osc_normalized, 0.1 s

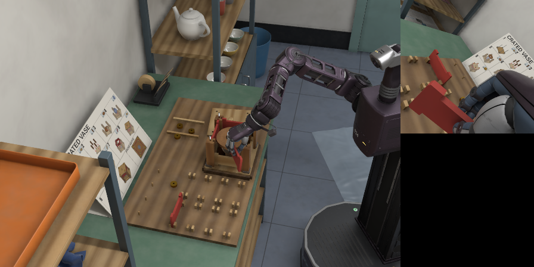R 617 -5 199, 14 0 -99, 99 0 14, 3, tips 12 31 105, 21 47 106, 6 47 106, -9 35 47, -18 35 43. Base. Camera 1024 1245 1468, -16 -73 -67, -97 25 -4

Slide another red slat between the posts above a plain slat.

[-0.005, -0.092, 0.025, 0.011, -0.064, 0.232, 1.00, 0.000, 0.000, 0.000, 0.000, 0.000, 0.000, 0.000, 0.000, 0.000, 0.000, 0.000, 0.000, 0.000, 0.000, 0.000, 0.000, 0.000, 0.000]
